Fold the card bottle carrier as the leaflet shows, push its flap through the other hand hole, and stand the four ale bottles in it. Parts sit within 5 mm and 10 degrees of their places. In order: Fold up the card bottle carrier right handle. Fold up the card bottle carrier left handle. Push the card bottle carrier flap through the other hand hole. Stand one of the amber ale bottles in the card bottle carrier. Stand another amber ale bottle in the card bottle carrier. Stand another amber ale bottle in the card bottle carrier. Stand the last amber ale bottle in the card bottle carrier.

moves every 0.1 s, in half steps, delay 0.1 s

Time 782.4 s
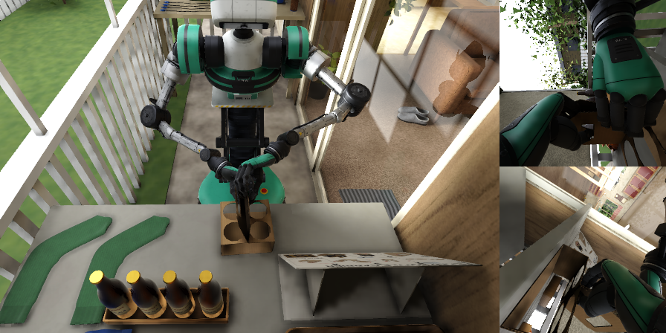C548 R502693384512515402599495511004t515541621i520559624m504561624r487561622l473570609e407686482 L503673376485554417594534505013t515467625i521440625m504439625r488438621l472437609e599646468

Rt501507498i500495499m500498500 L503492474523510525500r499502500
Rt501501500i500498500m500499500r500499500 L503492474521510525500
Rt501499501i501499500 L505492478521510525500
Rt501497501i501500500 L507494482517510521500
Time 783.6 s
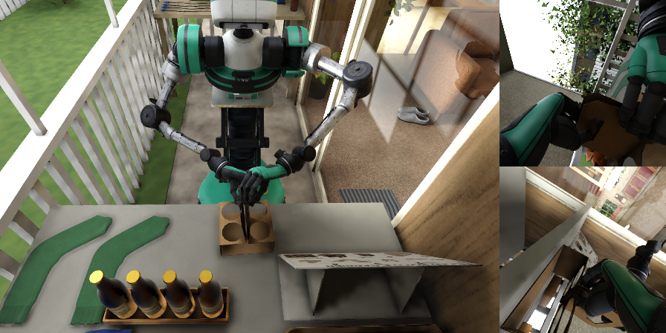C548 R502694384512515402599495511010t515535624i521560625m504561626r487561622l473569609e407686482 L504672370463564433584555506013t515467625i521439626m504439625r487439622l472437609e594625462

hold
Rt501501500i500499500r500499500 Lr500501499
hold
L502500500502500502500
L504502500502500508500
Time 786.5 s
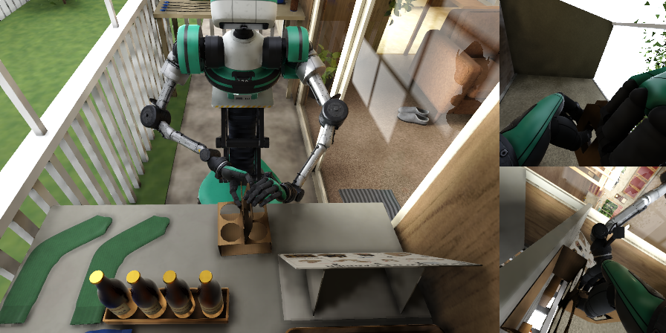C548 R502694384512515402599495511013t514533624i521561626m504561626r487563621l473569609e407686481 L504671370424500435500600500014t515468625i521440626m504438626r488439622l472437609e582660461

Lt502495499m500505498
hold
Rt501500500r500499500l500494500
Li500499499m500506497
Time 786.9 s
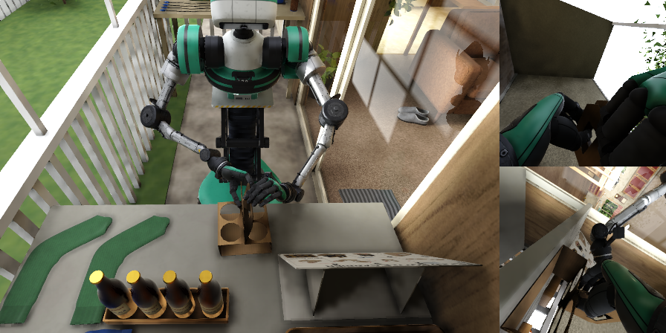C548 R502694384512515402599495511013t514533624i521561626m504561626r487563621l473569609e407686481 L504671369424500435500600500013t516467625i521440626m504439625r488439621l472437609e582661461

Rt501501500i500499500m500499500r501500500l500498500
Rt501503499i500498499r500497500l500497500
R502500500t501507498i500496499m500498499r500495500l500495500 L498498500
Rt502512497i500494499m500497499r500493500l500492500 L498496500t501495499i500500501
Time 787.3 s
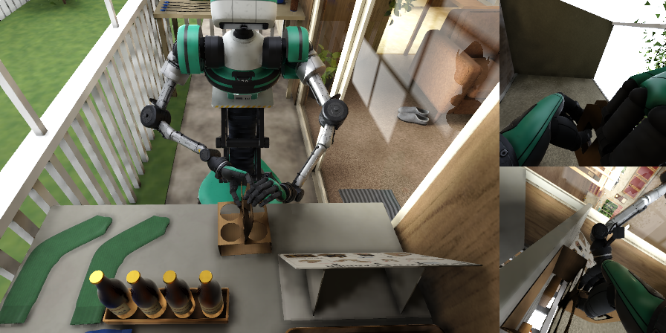C548 R502694384512515402599495511011t514534624i521559625m504561626r487561621l472563609e407686481 L504671370424500435500600500013t516467624i521439625m504439625r488440621l472437609e582661461

R504500500i500496499l500497500 L498496500500502502500
Rt502511497i500497499m500498499r500498499 L500496500
R500500500500500496500i500498499r501497499l501497499 L500496500m500505498
R500500500500500492500t502510496i500497499m500498499l501498499 L500496500500500502500r500499500
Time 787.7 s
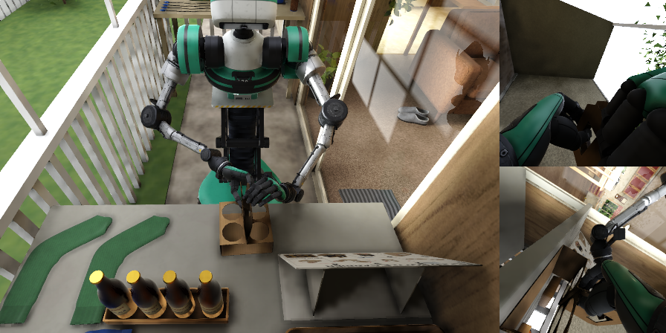C548 R503694384512515402599495511004t514537624i521554624m504558624r487558622l472561610e407686481 L503671370424499436499600500012t516466624i521440625m504439625r488440621l472437609e581660461

R498500500502500490500t502510497r501497499 L500498500r500499500
R498500500502500488500r500497499 Lt500496499
R498500500502500488500i500498500l500499500 Lt500497499r500499501
R500500502500500492500
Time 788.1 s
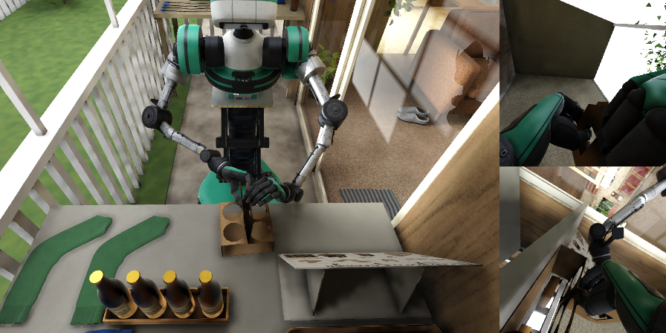C548 R503693384513515402599490512003t514538624i521553624m504557624r488559622l472561609e408687483 L503670369424499436499600500012t516466624i521440626m504440625r488440621l472437609e581661461

Rt503511496
Rm500498500l500497499 Lr500498501
hold
hold
R500500500500500500500i499498499 L504500500500500504500t500497499
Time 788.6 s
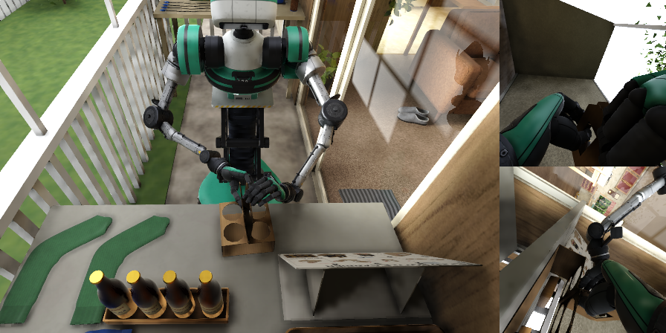C548 R503693384513515402598487512002t514538623i521553624m504557625r487560622l472562609e409688484 L503670370424499436499600500012t515466624i521440626m504440625r488440621l472437609e581661461

R500500500500500504500 L508502500500500506500t500498499i501499499m500504497r499497501
R500500500500500506500 L510502502500500508500
R500500500500500506500l501498500 L508500502500500508500t500500499i500496500m500502498r499495501l500498500
L504498500t500501500m500501499r500496501
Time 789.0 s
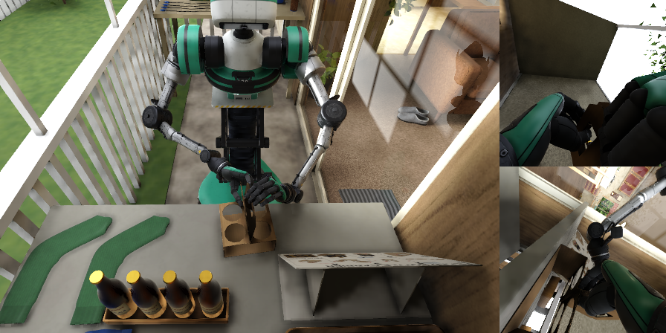C548 R503693384513515402599491512002t514538624i520553624m504557625r487560622l472562609e408687483 L504670370424495435494600499013t515467624i522439625m504440625r487437622l472437609e581662461

Rl500498500 L502496500t500502500i500495501m500499499r500496500l500497500
L500494500m500499499r501499499
Rt504511496 Lt500501500m500498499r501501499
Rt504511497m501498499l500498500 Li500499500
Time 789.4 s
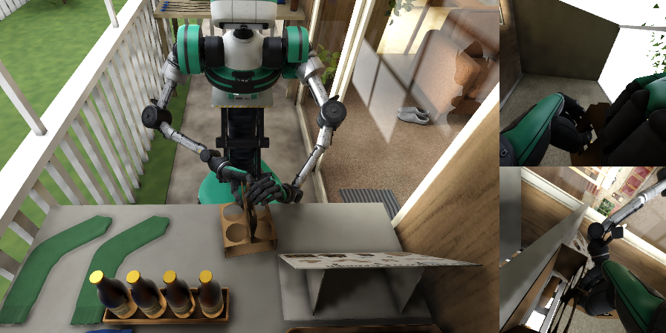C548 R503693384513515402599492512002t514538623i520553624m504557625r487559622l472561609e408687482 L505670370424494436493600499020t515470624i521435625m504437624r487434622l472433609e581662461

Lr500501500
Ri500496498 Lm500499501
Ri500495498m500498500l501498500 Li500502500
hold
Lm500500501
Rl500499500
Rt502505498i500497499m500499499 L500496502t500507500i500494500m500494500r500494500l500494500
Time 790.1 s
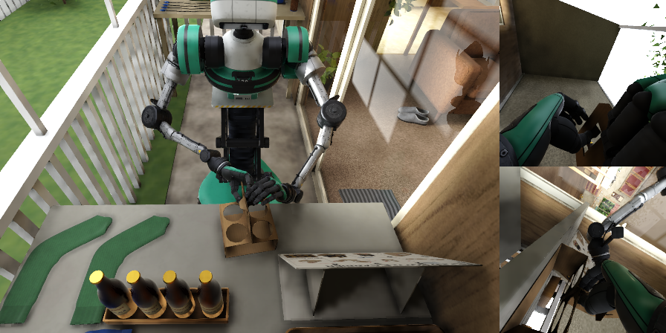C548 R503693384513515402599491512000t514540623i520554624m504556625r488556621l473558609e408687482 L505670370424494436493600499020t515470624i521436625m504436625r488435622l472433609e581662461

Rt500501500i499500500m500500499r500499500l500501500 L502490502i500493500m500493500r500493500l500493500
Rt500499500i500501500m500501500r500501500l500502500 L506482502t500505500i500496500m500495500r500496500l500495500
Rt500499500i500502500m500502500r500502500l500503500 L508478502t500507500i500493500m500493500r500493500l500493500e514484501
R500498500500500502500t501498500i500503500m500503501r500503500l500503500 L510480504t500504500i500496500m500496500r500496500l500496500
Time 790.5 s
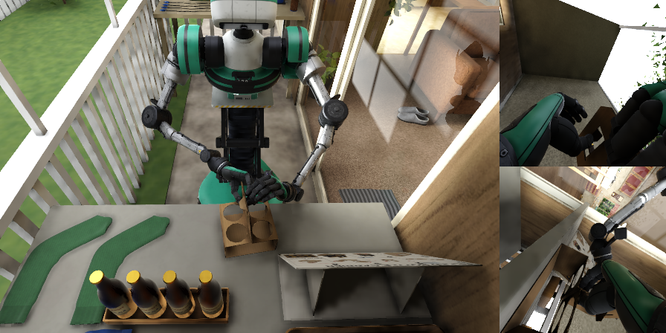C548 R503693384513515402599491512003t513538624i520555624m504556624r488557621l473559610e408687482 L505667370424494436493600499032t515476624i521430626m504430625r488429622l472427609e582661461

R500496500t501497500i500503500m500503500r500504500l500503500 L510488506t500509500i500491500m500491500r500491500l500492500
R500494500500500504500t501494500i500505500m500505500r500505500l500505500 L512498508t500510500i500491500m500491500r500491500l500492500
R500492500500500504500t501492500i501505500m500505500r500506500l500506500 L516500511l500493500
R500492500t501493501i501505501m500505501r500505500 L521498515
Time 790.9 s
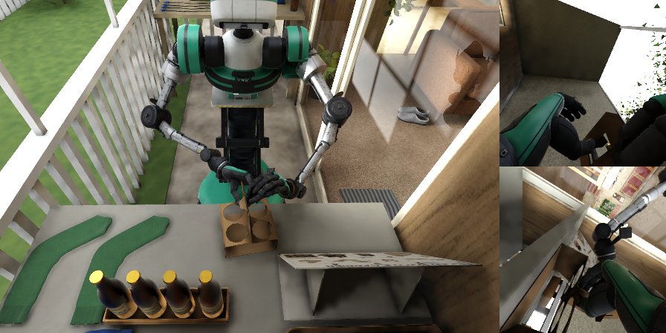C548 R503693384513515402599493512011t514534624i520560624m504561624r488562621l473564610e407686482 L508665371424494435493600499053t515487624i521419626m504419625r487419622l472417609e585659462

R500494500500500502500t501493501i500507501m500506501r500506500l499506500 L529496519
R500494500 L539492526
R500494500 L549490530500500498500
R500494502 L559490534500498494500
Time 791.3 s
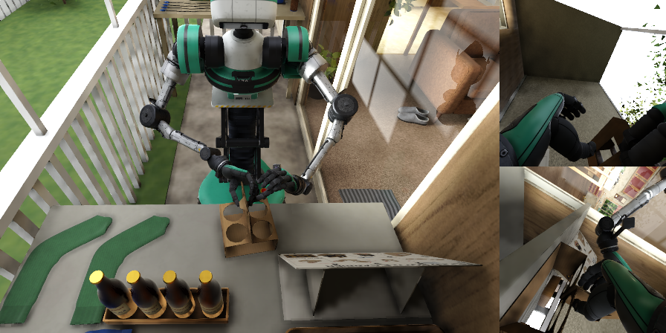C548 R503692384512515402599495512026t515526624i521567625m504568626r487568621l472571610e407685481 L514665376424495435493600500057t515489624i521417626m504417625r487417622l472415609e591658466

R502492502t500499500 L565492539500496488500e564468543
R500488508 L566494541501496486500
R497486520 L568494541503496486500
R488486540 L568494541503496486500
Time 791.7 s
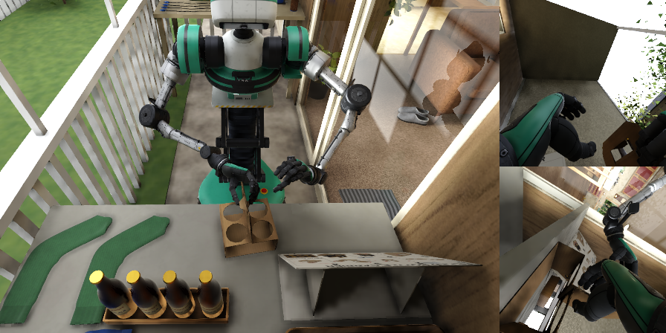C548 R503690385512515402599494512027t515526624i520568625m504568626r487569621l472571610e406684480 L527663383426501433501600500057t515489624i521417626m504417625r487417622l472415609e604653474

R482484561 L568492541501496484500
R463478567 L566494541501496484500
R442468560 L569494539503496486500
R420460541 L565494537503496486500
